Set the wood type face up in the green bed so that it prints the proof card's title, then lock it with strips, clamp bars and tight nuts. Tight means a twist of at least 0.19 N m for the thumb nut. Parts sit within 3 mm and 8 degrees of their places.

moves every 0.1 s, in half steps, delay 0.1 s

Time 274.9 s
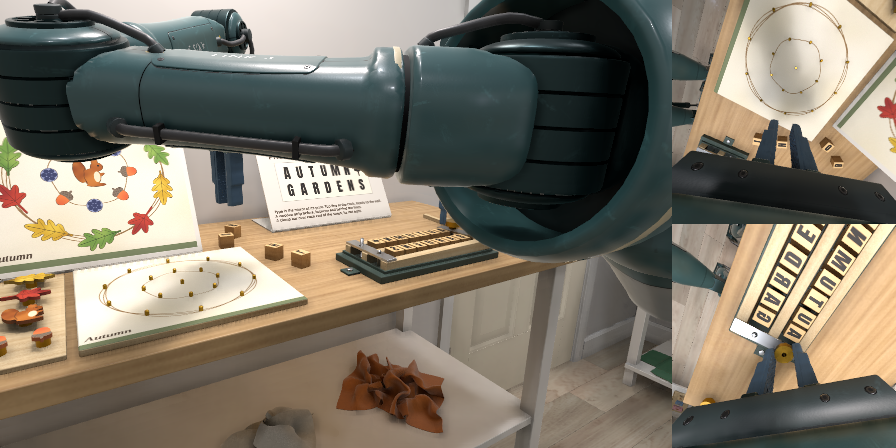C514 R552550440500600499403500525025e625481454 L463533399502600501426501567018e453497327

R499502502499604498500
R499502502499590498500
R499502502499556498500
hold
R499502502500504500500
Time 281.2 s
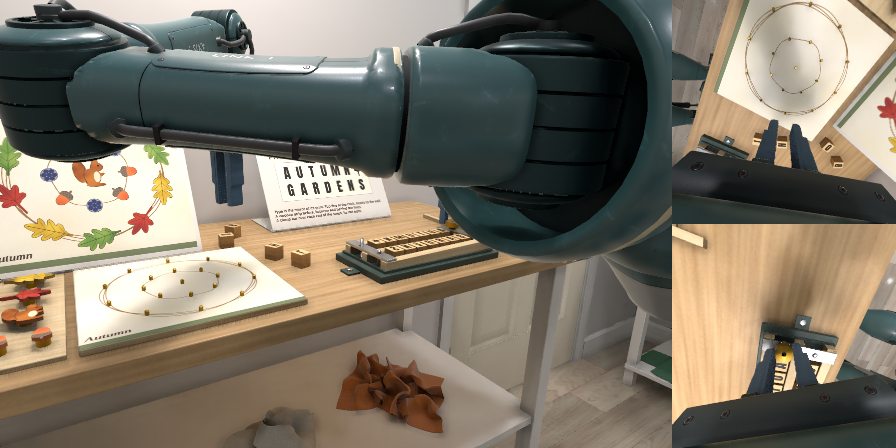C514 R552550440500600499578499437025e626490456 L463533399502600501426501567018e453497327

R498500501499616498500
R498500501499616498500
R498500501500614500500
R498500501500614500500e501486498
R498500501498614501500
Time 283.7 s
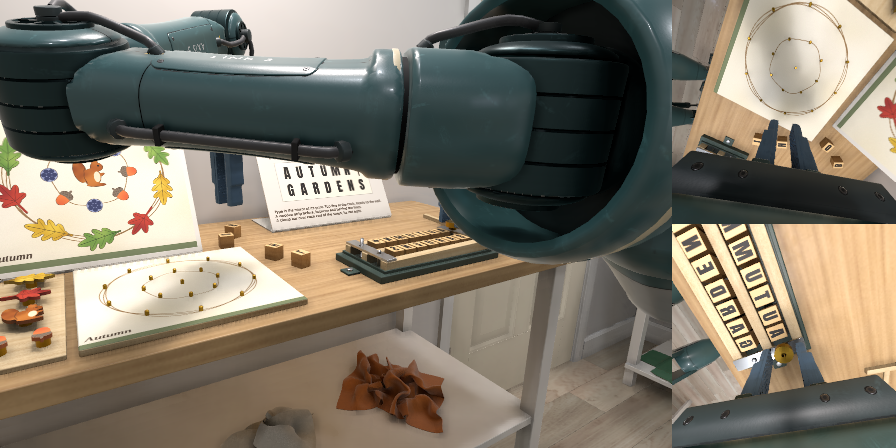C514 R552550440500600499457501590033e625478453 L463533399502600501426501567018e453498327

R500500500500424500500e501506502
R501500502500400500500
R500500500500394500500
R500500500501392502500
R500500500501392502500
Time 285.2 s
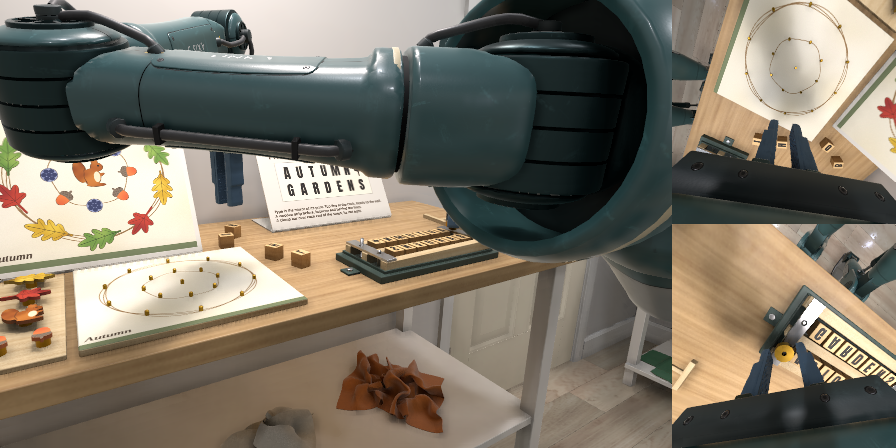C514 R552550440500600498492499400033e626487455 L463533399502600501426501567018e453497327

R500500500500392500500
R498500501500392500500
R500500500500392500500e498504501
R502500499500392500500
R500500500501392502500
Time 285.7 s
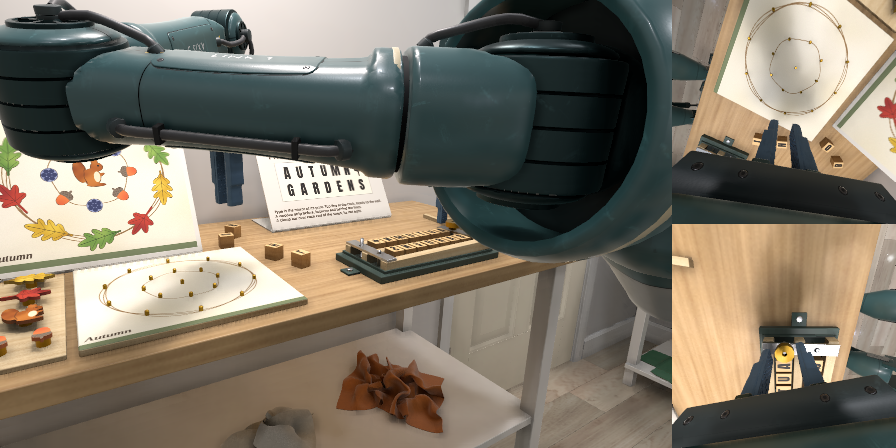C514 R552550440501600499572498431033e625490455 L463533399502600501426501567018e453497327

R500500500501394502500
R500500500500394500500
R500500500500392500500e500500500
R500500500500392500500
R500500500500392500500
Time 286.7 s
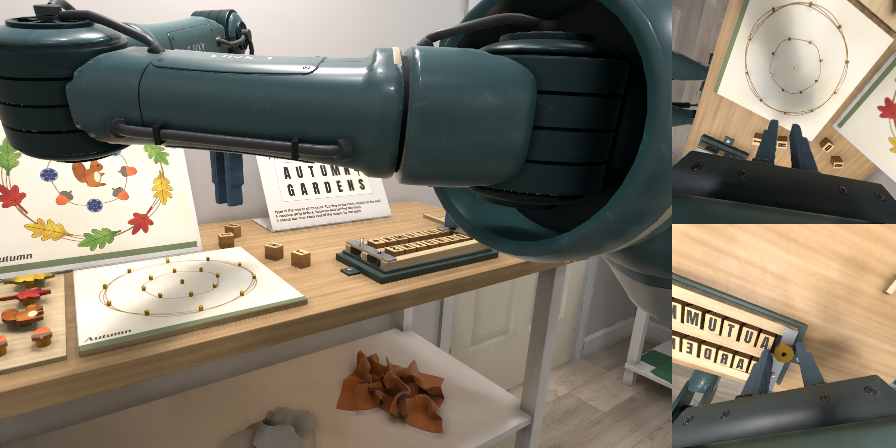C514 R552550440501600499536501593033e626493456 L463533399502600501426501567018e453497327

R500500500500500500467
hold
hold
hold
R501500502500504500500
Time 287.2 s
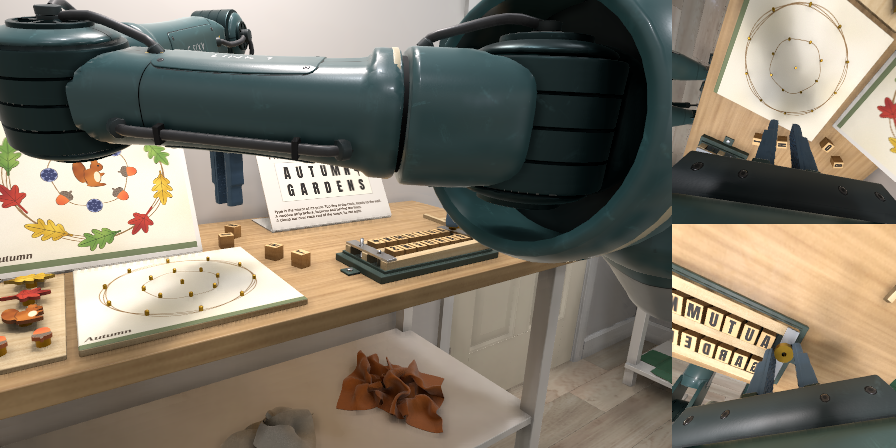C514 R552550440501600499533501594025e626494456 L463533399502600501426501567018e453497327

R501502502500538500500
R501502502500582500500e502492499
R501502502500608500500
R500502500500614500500
R500502500499616498500
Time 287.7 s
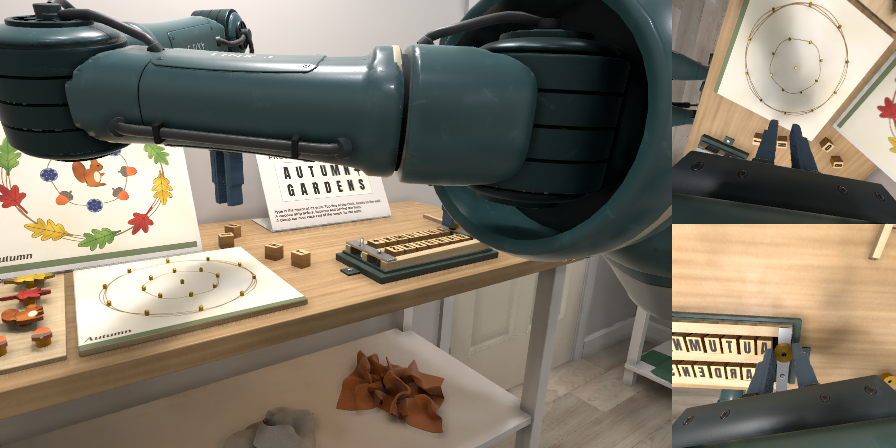C514 R552550440500600499574500568024e626492456 L463533399502600501426501567018e453497327

R500502500499614498500e499486498
R500502500499614498500
R500502500499614498500
R500500500500614500500
R500500500499614498500
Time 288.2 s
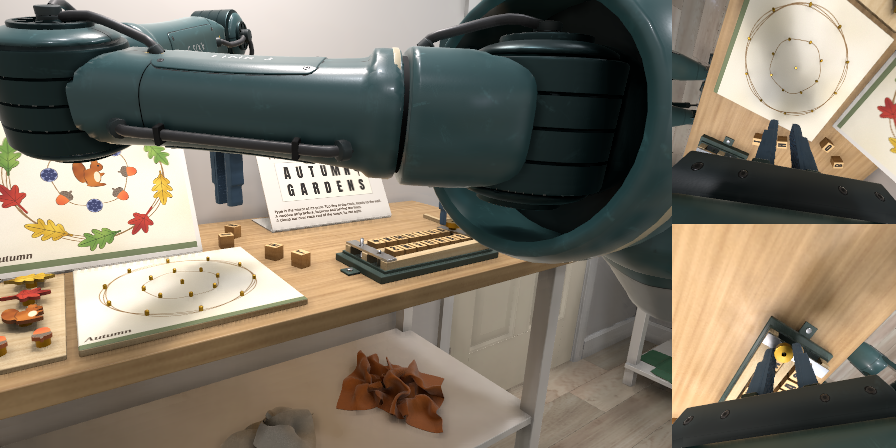C514 R552550440501600498598499480024e626490456 L463533399502600501426501567018e453497327

R500500500499614498500
R498500501499616498500e499486498
R498500501499616498500
R498500501499614498500
R498500501500614500500
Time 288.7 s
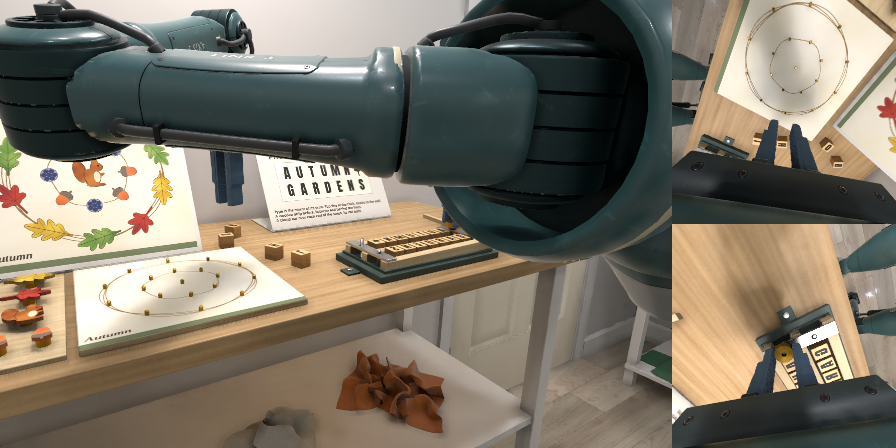C514 R552550440501600498522498402024e626488455 L463533399502600501426501567018e453497327

R498500501500614500500
R500500500500590500500e501488498
R500500500500560500500
R500500500500496500500
hold
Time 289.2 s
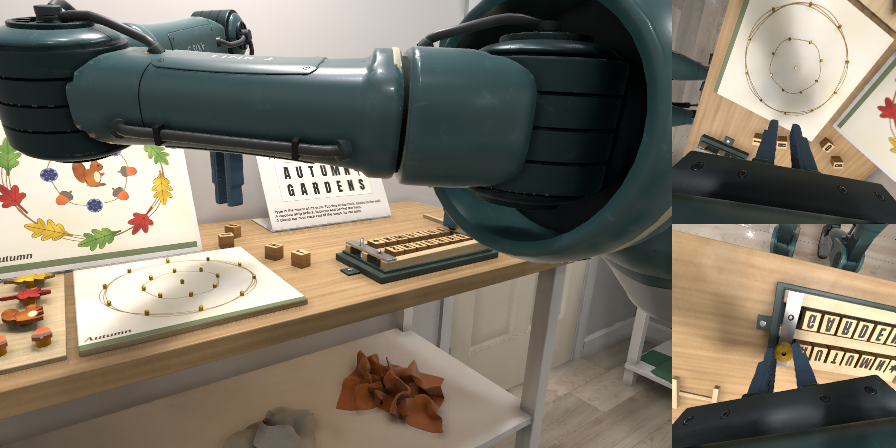C514 R552550440500600498445499417023e626486455 L463533399502600501426501567018e453498327

hold
hold
hold
R500500500500474500500
R500500500500452500500
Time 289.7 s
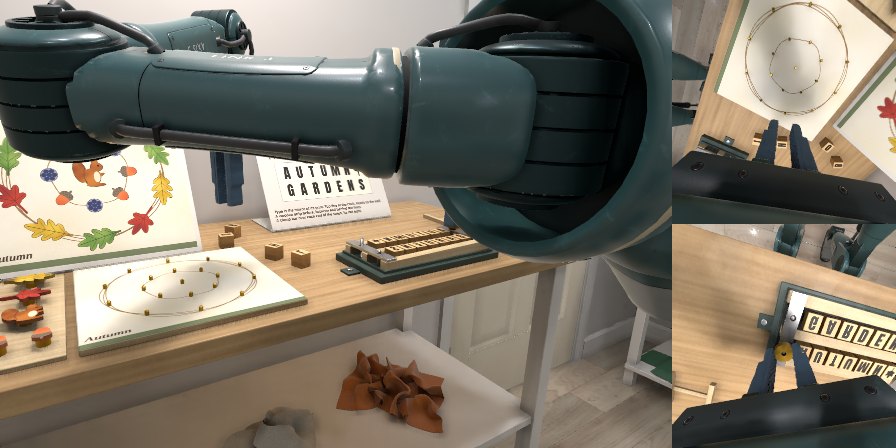C514 R552550440500600498451499413023e626486455 L463533399502600501426501567018e453497327

R500500500500438500500
R500500500500432500500
R500500500501418502500
R500500500501402502500
R501500502501396502500
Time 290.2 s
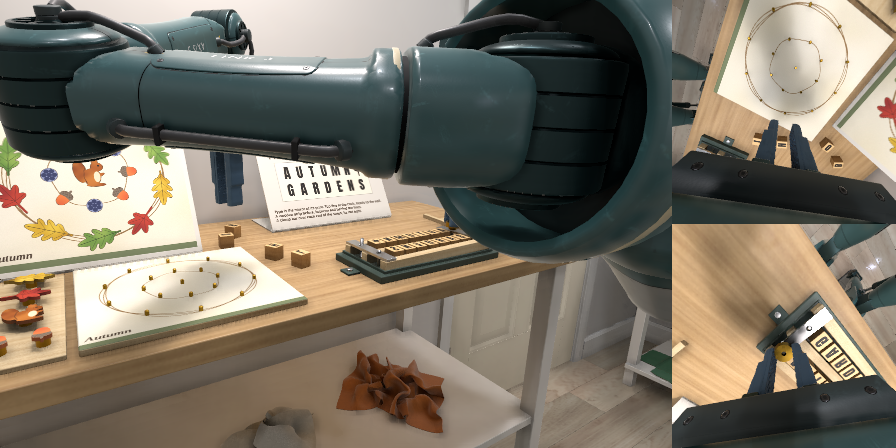C514 R552550440500600498514498401023e626488455 L463533399502600501426501567018e453497327

R501500502501396502500e498506501
R501500502501394502500
R501500502501396502500
R501500502501406502500
R501500502502422501500
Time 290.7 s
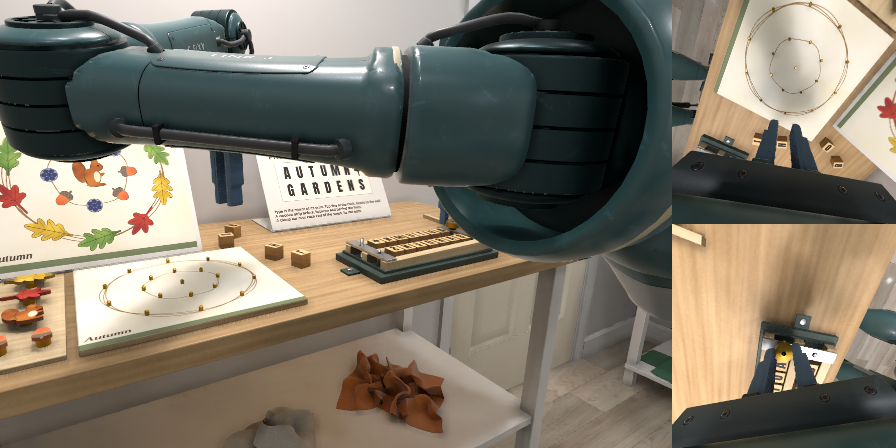C514 R552550439500600498584499446023e626491456 L463533399502600501426501567018e453497327

R501500502502454501500
hold
hold
hold
R499500502500500500515
R499500502500500500511
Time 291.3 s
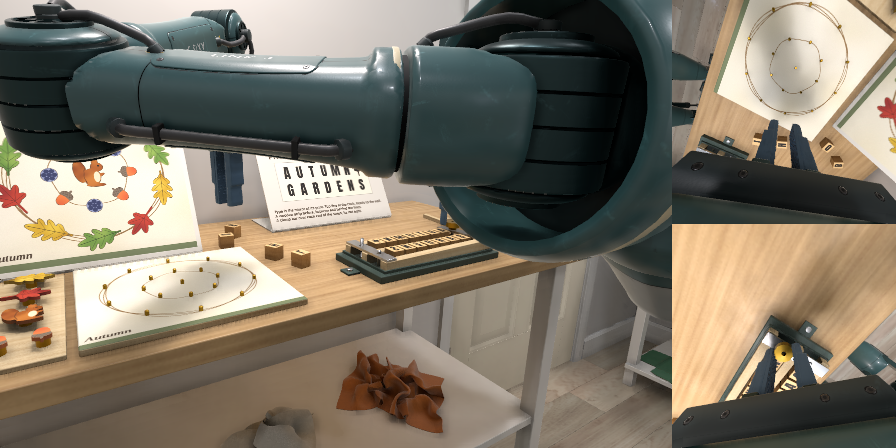C514 R552550439500600498598499480023e626492456 L463533399502600501426501567018e453497327

hold
hold
R502490499e504488499
R502474499
R513472494501484502500
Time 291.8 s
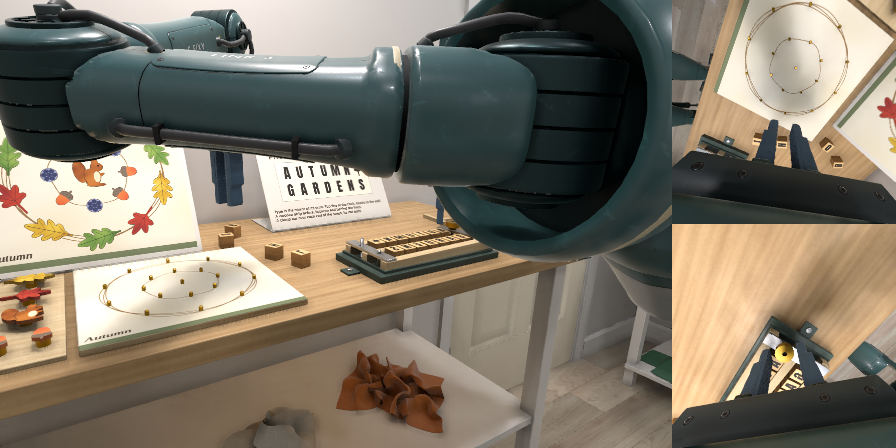C514 R552549440501600498598499480034e626491456 L463533399502600501426501567018e453497327

R534486482501456502500
R553498474500436500500
R561504472500428500500
R559506473500428500500
R559510473502430499500e548504494
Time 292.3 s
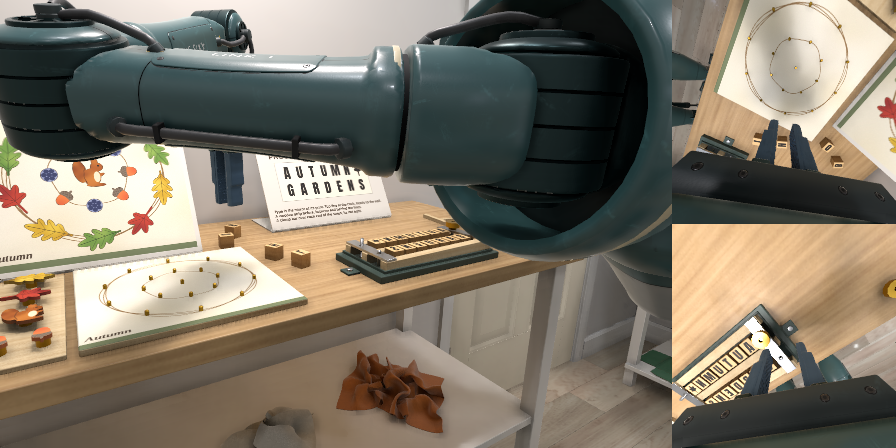C514 R560545436500600499599500514034e635491455 L463533399502600501426501567018e453497327

R544516479501446498500
R523526491499474498500
R504532499
R498530501
R498524501
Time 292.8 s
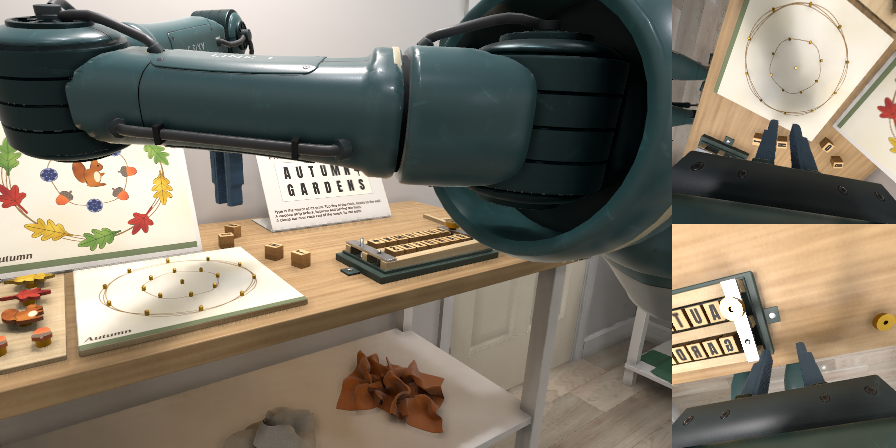C514 R571550431500600499583500555034e642493455 L463533399502600501426501567018e453497327

R500518500
R500510500
R500504500
hold
hold
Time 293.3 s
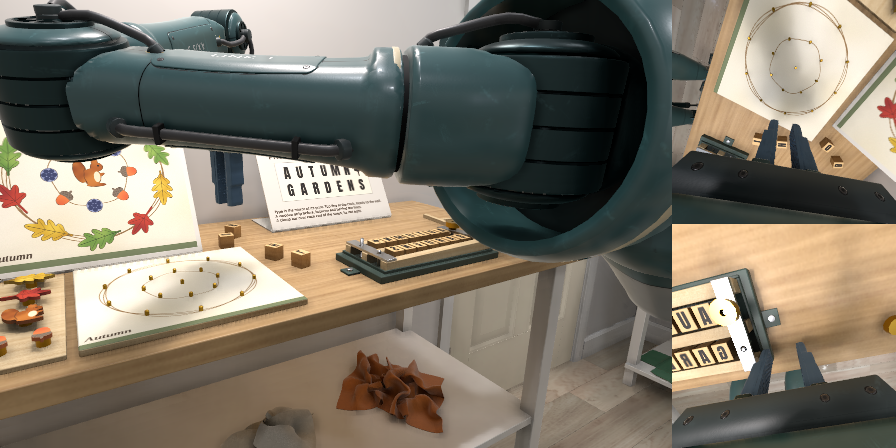C514 R570555431501600499584500555034e642495455 L463533399502600501426501567018e453497327

hold
R498500499
R495500497
R495500497
R495500497
R495500497
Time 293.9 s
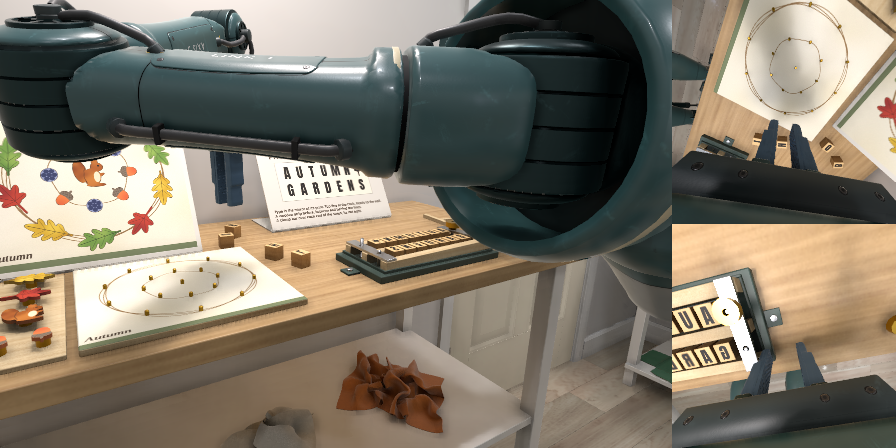C514 R570555431501600499584500555034e641495455 L463533399502600501426501567018e453497327

R495500497
hold
hold
R502500501
R505500503
R505500503
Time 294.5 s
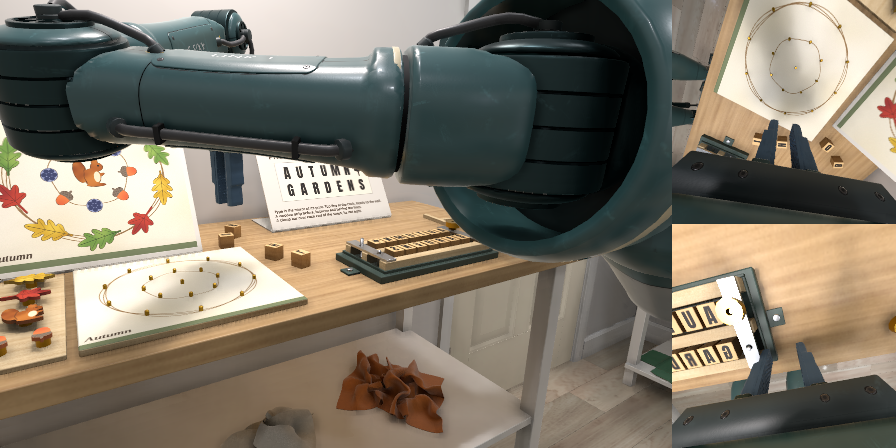C514 R569555430501600499584500555034e640495455 L463533399502600501426501567018e453497327

hold
hold
hold
R502484501
R504468501
R502454501
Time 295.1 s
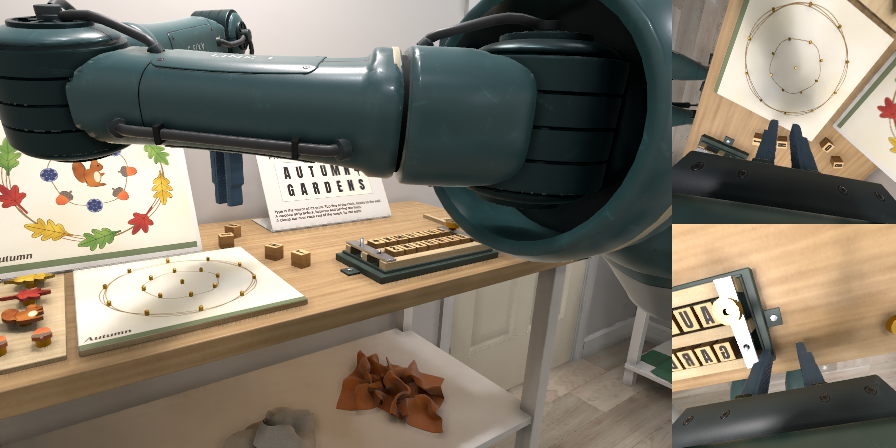C514 R570554431501600499584500555034e641495455 L463533399502600501426501567018e453497327

R499454502500494500500
R477468513500470500500
R454488521500444500500
R441498527500432500500e447496505
R442498529500428500500
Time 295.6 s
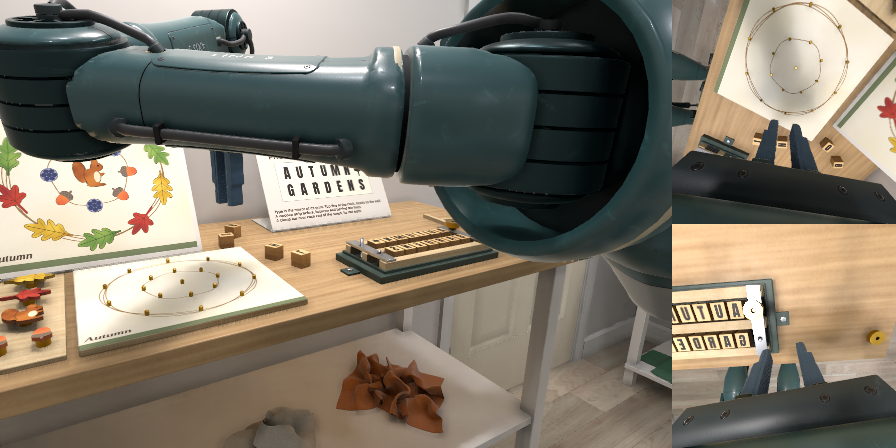C514 R565545433500600499571501571034e638492455 L463533399502600501426501567018e453497327

R444500529501430502500
R447506526501436502500
R467514516501460502500
R487520506500484500500
R500522500
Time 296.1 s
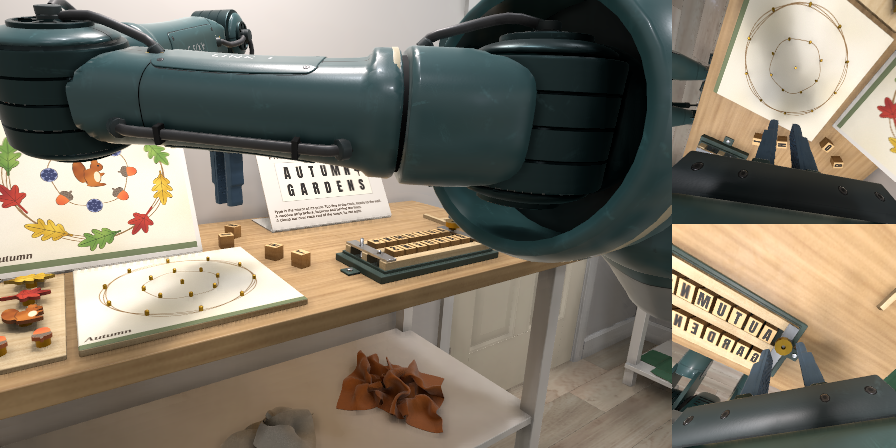C514 R552546440500600498522501597034e626493456 L463533399502600501426501567018e453497327

R500516500501500502466
R500508500
hold
hold
hold
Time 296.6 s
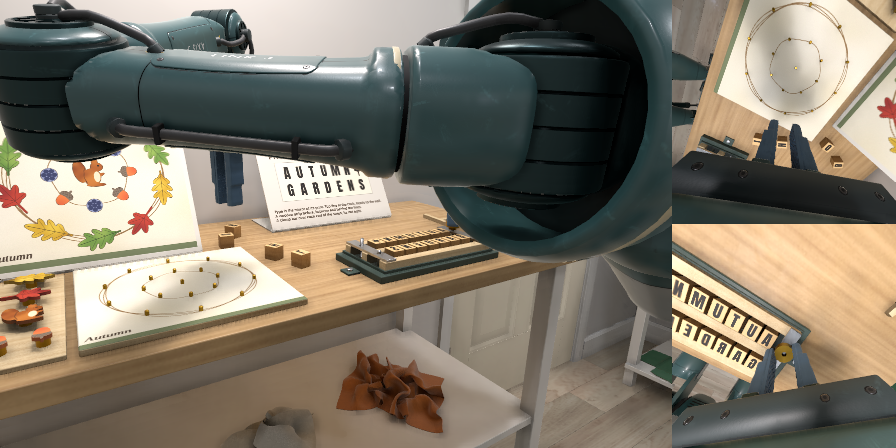C514 R552549440499600498521502598023e626495456 L463533399502600501426501567018e453497327

hold
R501502502501546498500
R501502502499594498500
R501502502499614498500e498490499
R501502502499614498500
R501502502499614498500
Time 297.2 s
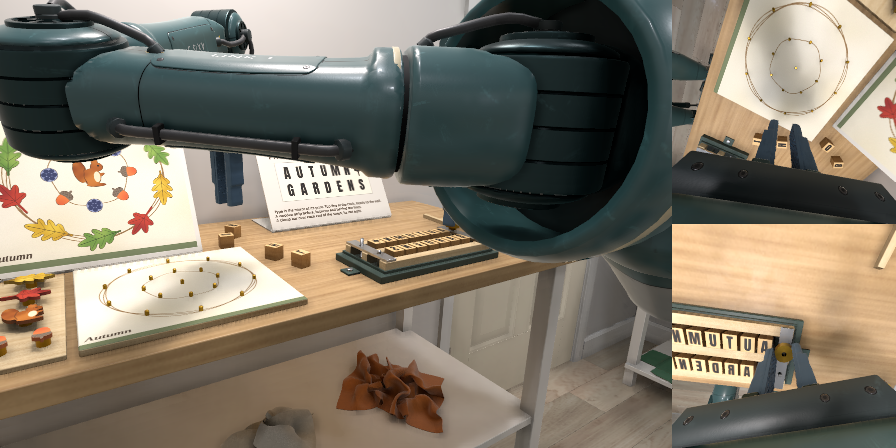C514 R552549440500600499568501574023e626494456 L463533399502600501426501567018e453497327

R501502502500614500500
R501502502502614499500
R501502502499616498500e498490499
R500502500499614498500
R500502500499614498500
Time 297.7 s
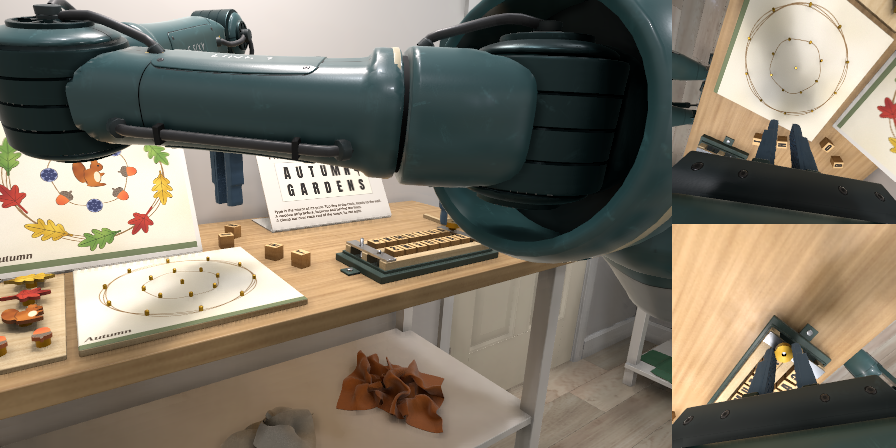C514 R552550440500600499599500489023e626492456 L463533399502600501426501567018e453497327

R498502501499614498500
R498502501499614498500e498488499
R498502501499614498500
R499502502499614498500
R499502502499614498500
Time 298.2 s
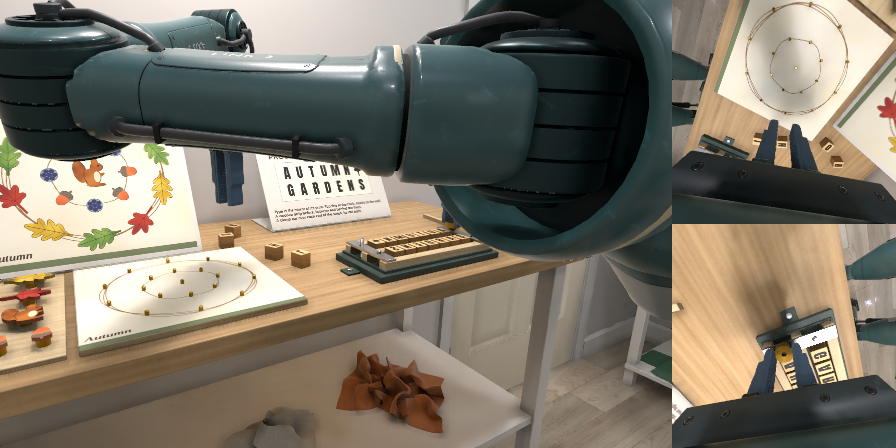C514 R552550440500600499541499409023e626490456 L463533399502600501426501567018e453497327

R499502502500616500500
R499502502500616500500e497486497
R499502502500614500500
R499502502500614500500
R499502502499614498500
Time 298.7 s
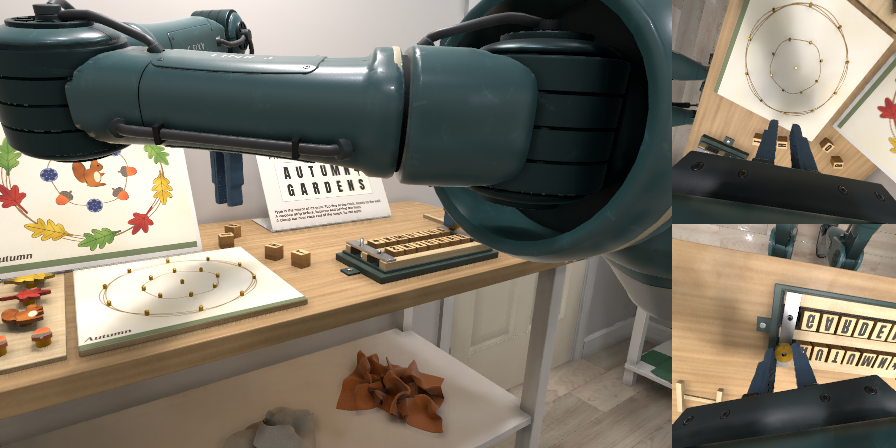C514 R552550440500600498433499425023e626487455 L463533399502600501426501567018e453497327

R499502502499616498500
R499502502499616498500e497484497
R499502502501614498500
R499502502501614498500
R499502502499614498500
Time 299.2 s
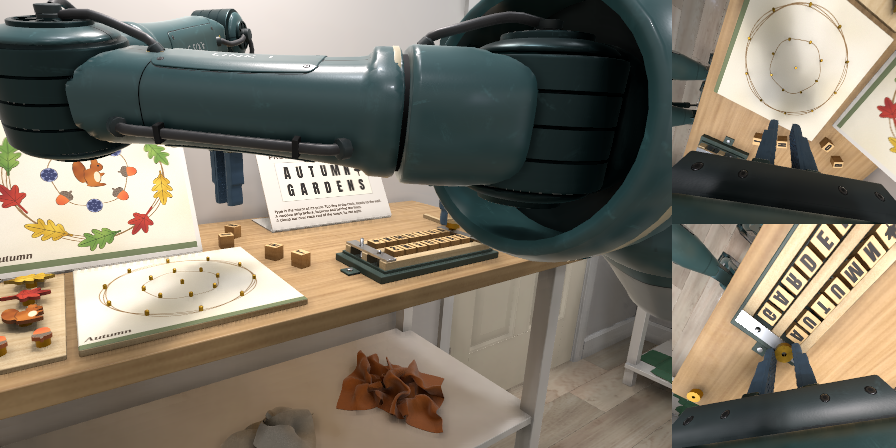C514 R552550439500600498401500510023e626484455 L463533399502600501426501567018e453497327

R499502502499610498500
R501502502499586498500
R501502502499558498500
R501502502500530500500
hold
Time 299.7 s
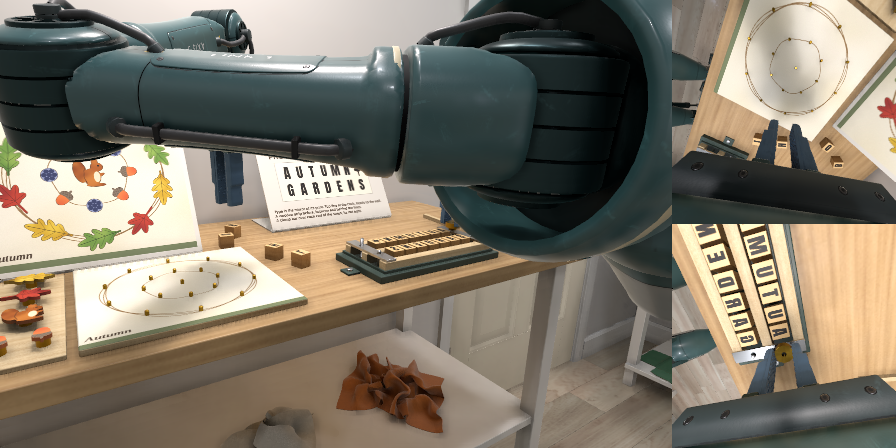C514 R552550440500600499446501584023e625482454 L463533399502600501426501567018e453497327

hold
R500500500
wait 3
R500500500500500500515
R500500500500500500511
hold
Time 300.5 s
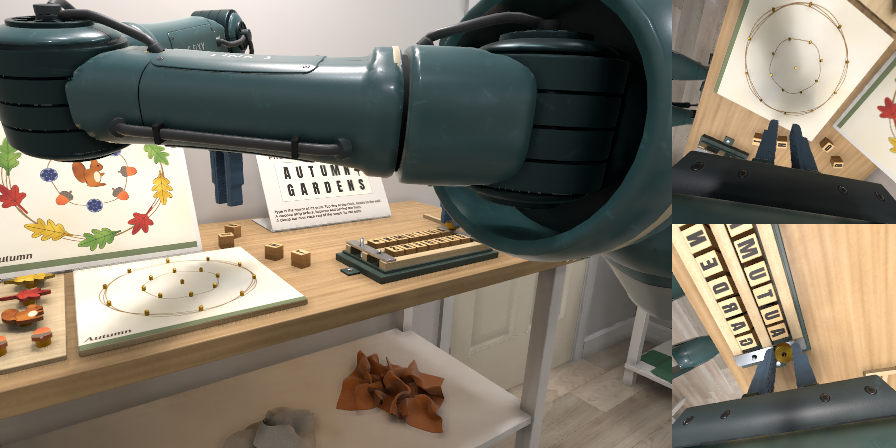C514 R552550440500600499454501589023e625482454 L463533399502600501426501567018e453497327

hold
R500500500500498500500
R501500502500464500500
R501500502500422500500
R501502502500400500500
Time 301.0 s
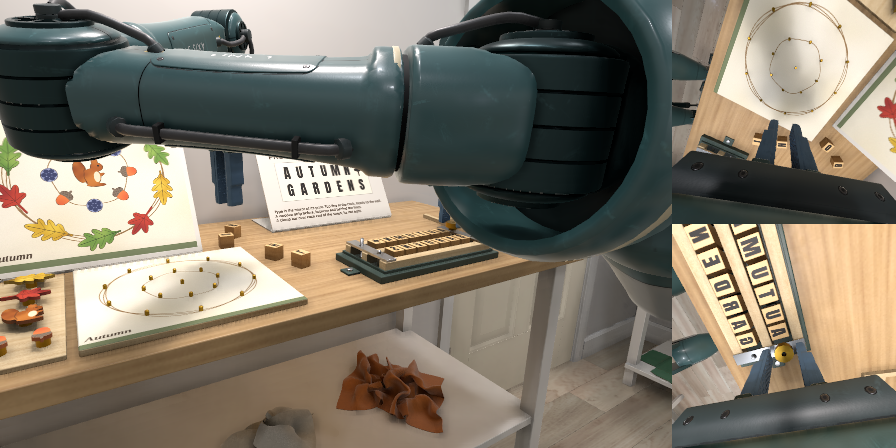C514 R552550440500600499445501584034e626482454 L463533399502600501426501567018e453497327

R500502500500394500500
R500500500500392500500
R500500500501392502500
R500500500501392502500e502504501
R500500500501392502500
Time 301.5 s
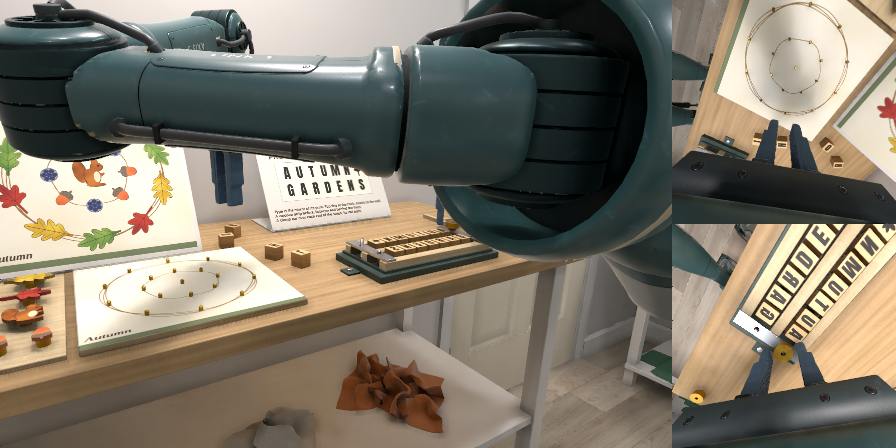C514 R552550440501600498400501504034e626486455 L463533399502600501426501567018e453497327

R500500500500392500500
R502500499500394500500
R500500500500394500500
R500500500501392502500
R500502500501392502500e500504500
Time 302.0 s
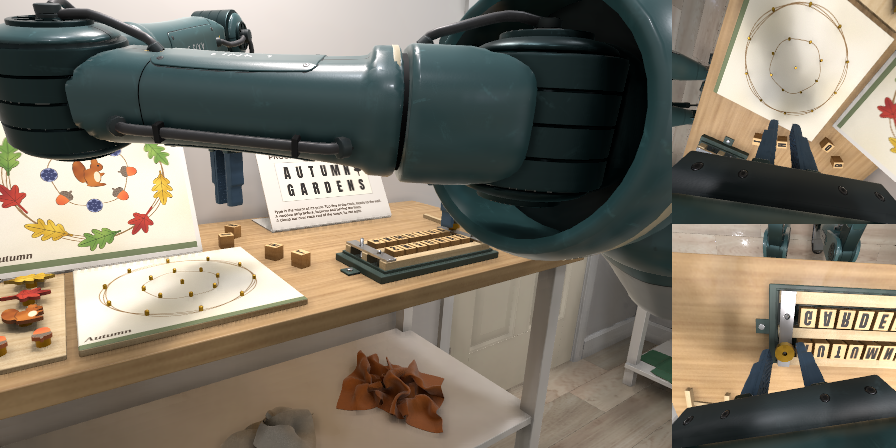C514 R552550440501600498433499425034e626489455 L463533399502600501426501567018e453497327

R500500500500392500500
R500498500500392500500
R500500500501392502500
R500500500501392502500
R500500500500394500500
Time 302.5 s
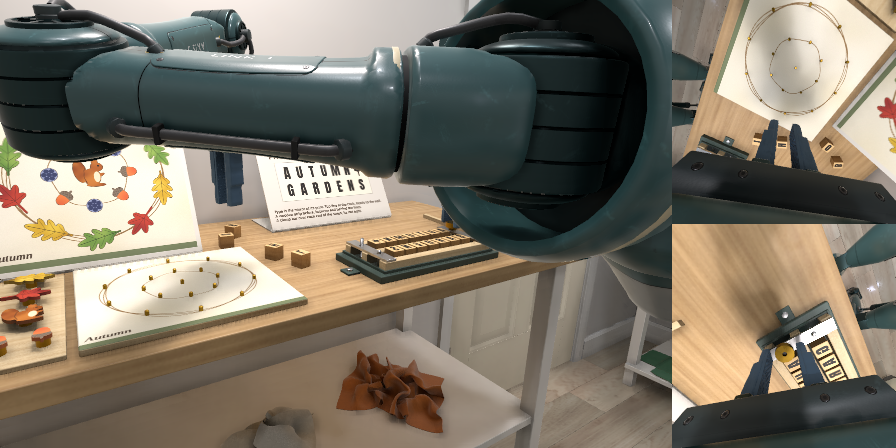C514 R552550440500600499535499406034e626491456 L463533399502600501426501567018e453497327

R500500500500392500500e500502500
R500500500500392500500
R500500500500392500500
R500502500500394500500
R500502500501394502500
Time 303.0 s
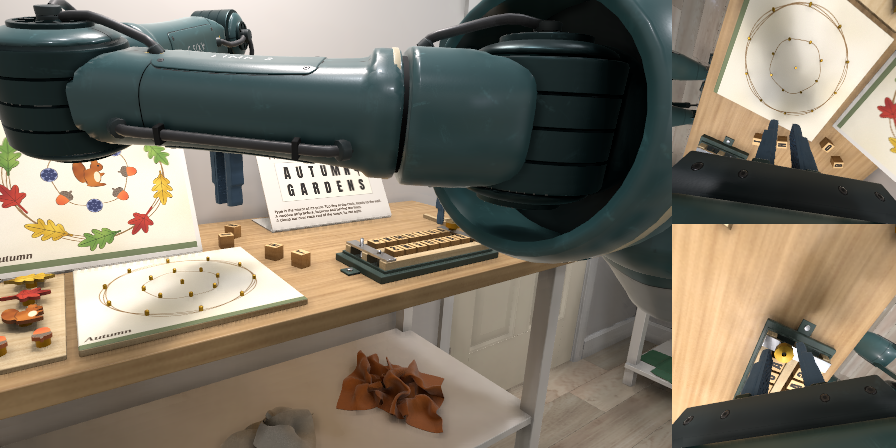C514 R552550440500600499595499468034e626492456 L463533399502600501426501567018e453497327

R500500500501392502500e500502500
R500500500500392500500
R500500500500392500500
R500500500500392500500
R500500500500396500500
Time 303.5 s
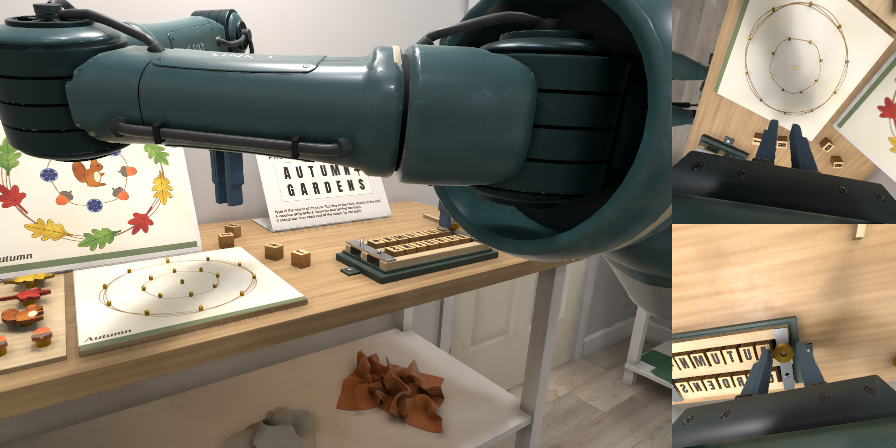C514 R552550440500600499573501568034e626494456 L463533399502600501426501567018e453497327

R500500500500428500500
R500500500500470500500
R500500500500494500500
R500500500500500500466
hold
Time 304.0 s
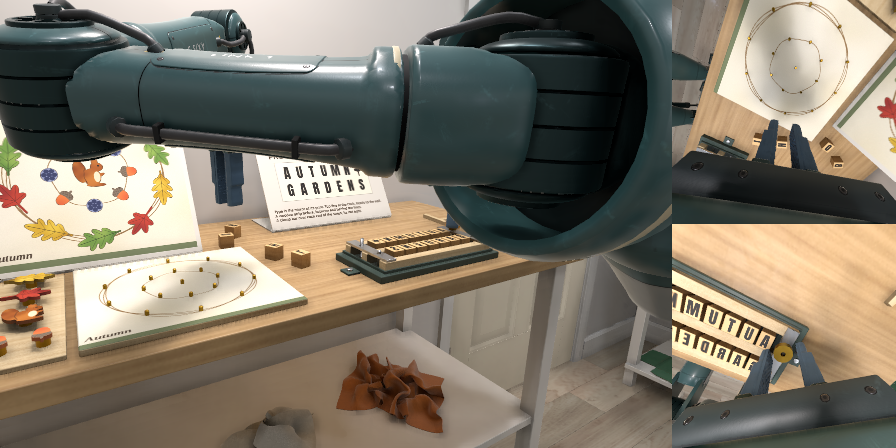C514 R552550440500600499530501595034e626495456 L463533399502600501426501567018e453497327

hold
hold
R501500502500504500500
R501500502500538500500e502490499
R501500502500582500500
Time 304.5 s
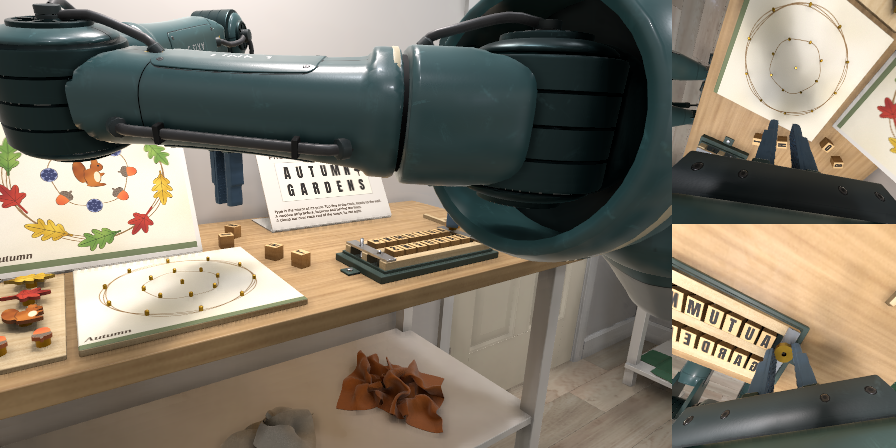C514 R552550440500600498530501595023e626495456 L463533399502600501426501567018e453497327

R501500502500608500500
R501500502499614498500
R501500502499616498500
R501500502499616498500
R501500502500616500500e499488498
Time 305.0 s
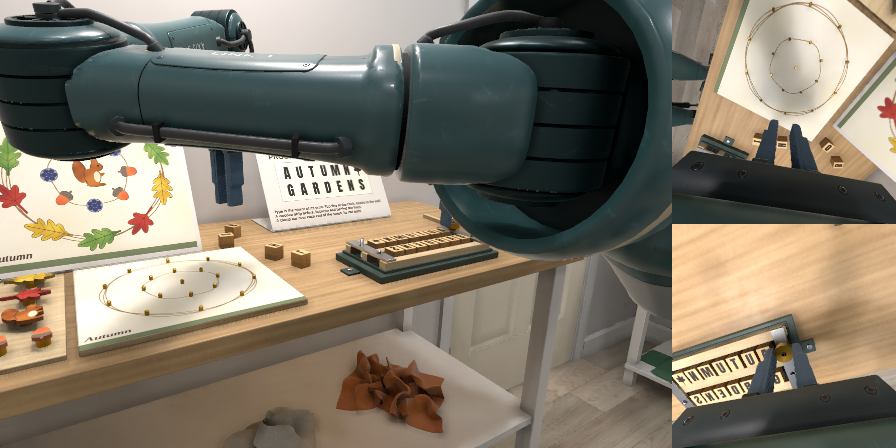C514 R552550440500600499593501536023e626494456 L463533399502600501426501567018e453497327

R501500502501616498500
R501500502499614498500
R501500502499614498500
R501500502499614498500
R501500502499614498500e499484498
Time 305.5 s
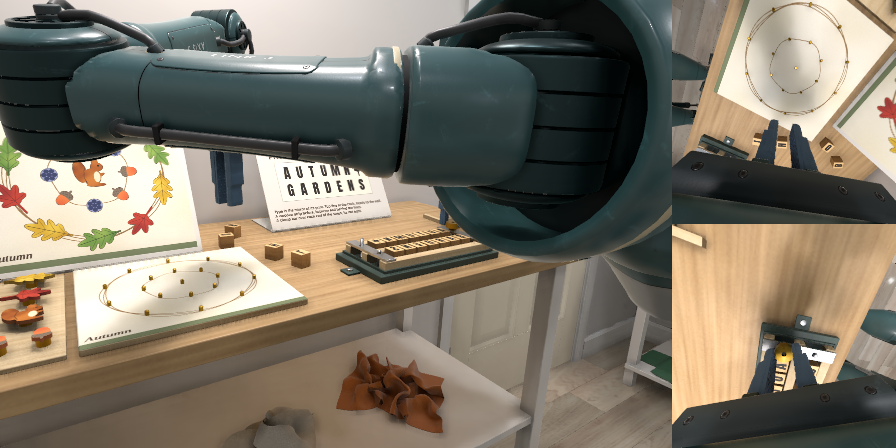C514 R552550440500600499584499446023e626492456 L463533399502600501426501567018e453497327

R501500502499616498500
R501500502499616498500
R501500502499614498500
R501500502499614498500
R501500502499614498500
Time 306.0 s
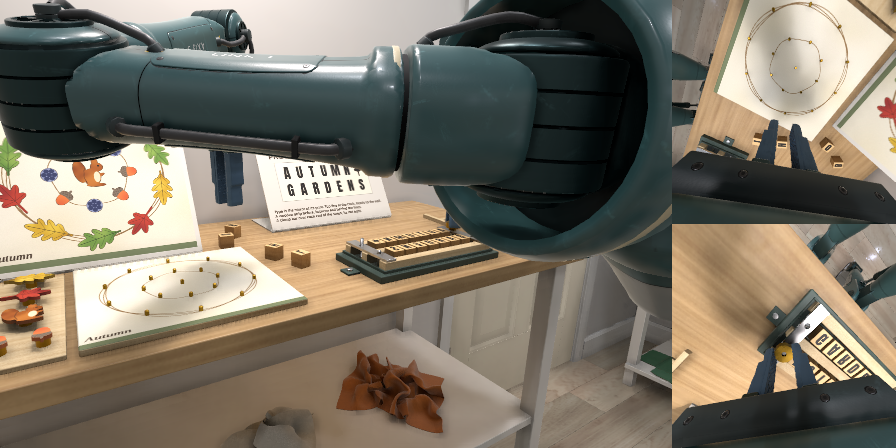C514 R552550440500600499485499401023e626489456 L463533399502600501426501567018e453497327

R501500502499614498500
R501500502499616498500e499488498
R501500502499616498500
R501500502499614498500
R501500502499614498500
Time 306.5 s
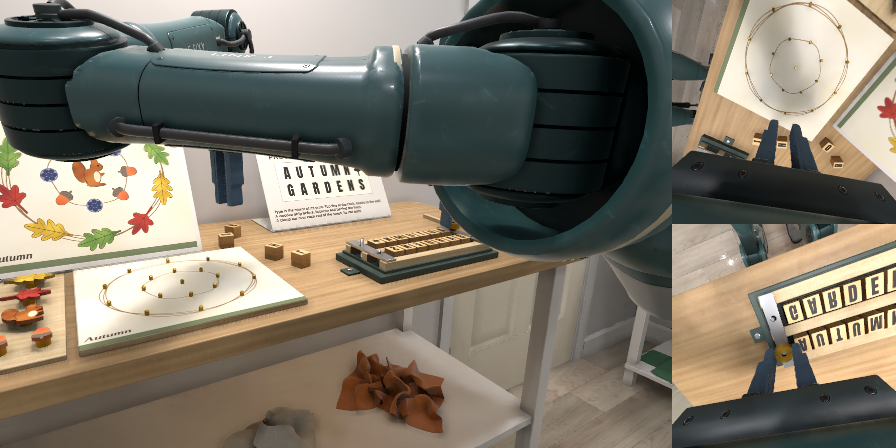C514 R552550440500600498407500463023e626487455 L463533399502600501426501567018e453497327

R501500502499614498500e499482496
R501500502499616498500
R501500502499616498500
R501500502499612498500
R501500502499586498500
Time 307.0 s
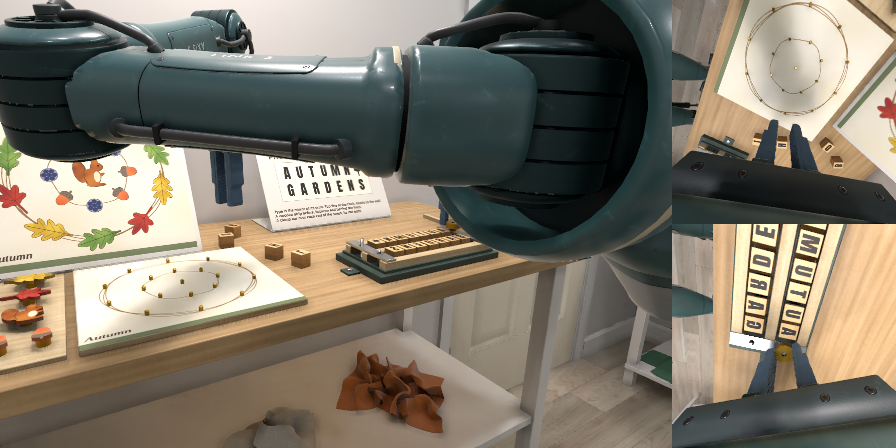C514 R552550440499600498422501562023e626484454 L463533399502600501426501567018e453497327

R501500502499552498500
R501500502499524498500
hold
hold
R501500502499500498515
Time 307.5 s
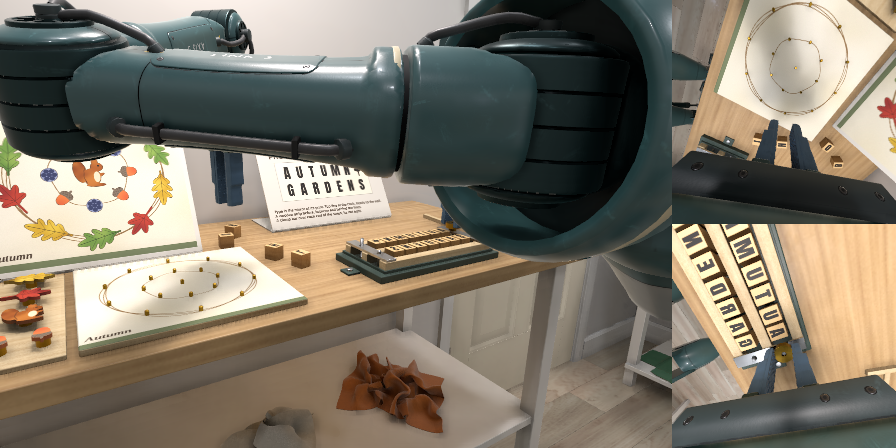C514 R552550440500600499456501590023e626483454 L463533399502600501426501567018e453497327

R501500502499500498511
hold
hold
R499500498500496500500
R500500500500464500500
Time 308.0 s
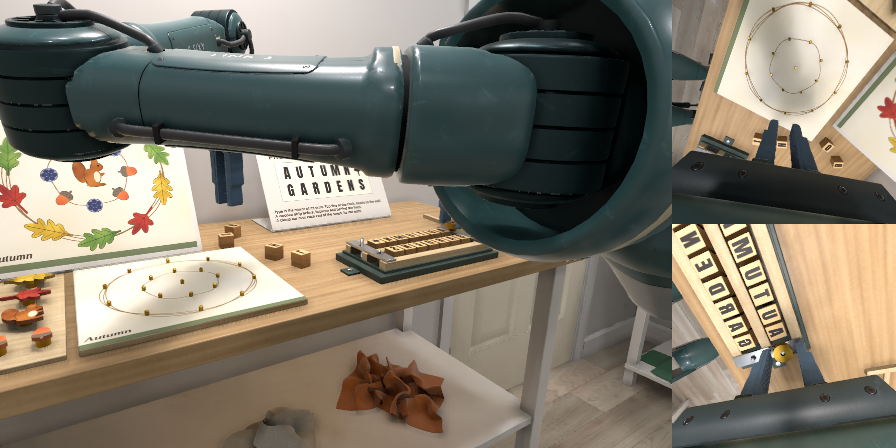C514 R552550440500600499456501590034e625483454 L463533399502600501426501567018e453497327

R500500500500422500500
R500500500500398500500
R500500500501394502500e502506501
R500500500501394502500
R500500500500392500500
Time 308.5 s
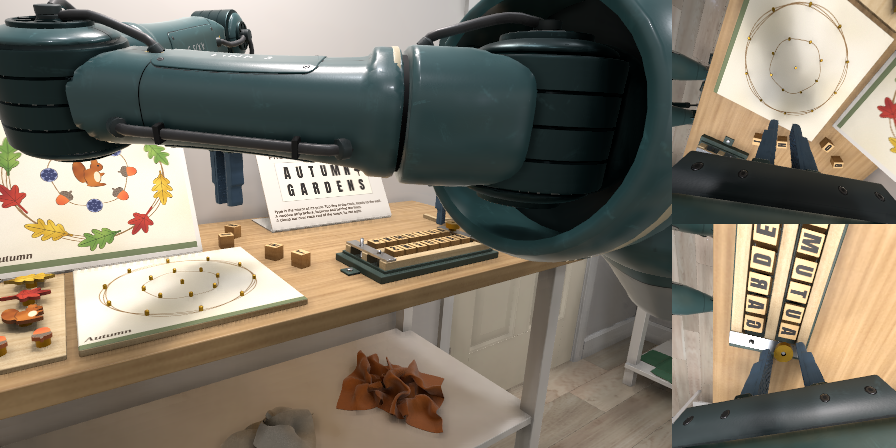C514 R552550440500600499410501544034e626485455 L463533399502600501426501567018e453497327

R500500500500392500500
R500500500500392500500
R500500500501392502500
R500500500501392502500e502506501
R500500500500394500500
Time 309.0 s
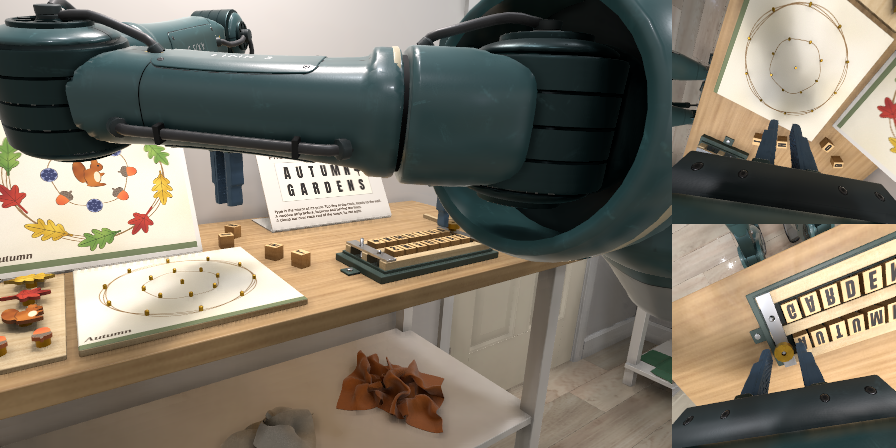C514 R552550440501600499414500450034e626488455 L463533399502600501426501567018e453497327

R500500500500394500500
R500500500500392500500
R501500502500392500500
R500500500501392502500e500502500
R500500500501392502500
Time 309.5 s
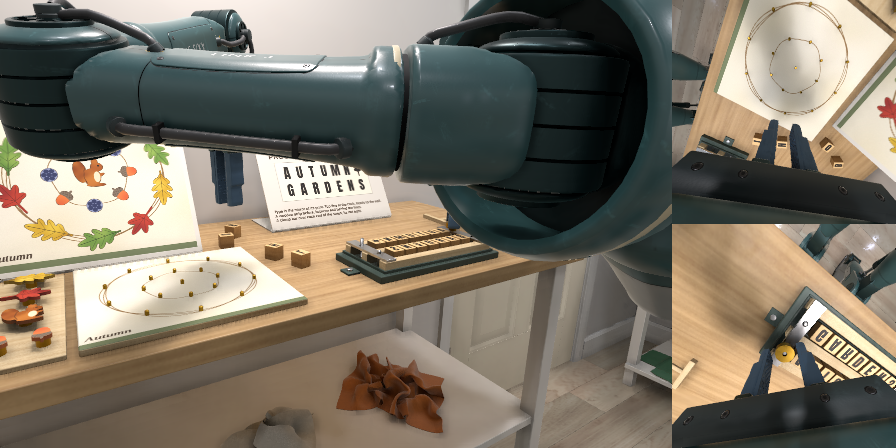C514 R552550440501600499493499400034e626490456 L463533399502600501426501567018e453497327

R500500500500392500500
R500500500500392500500
R500502500500394500500
R500500500500396500500
R500500500500428500500
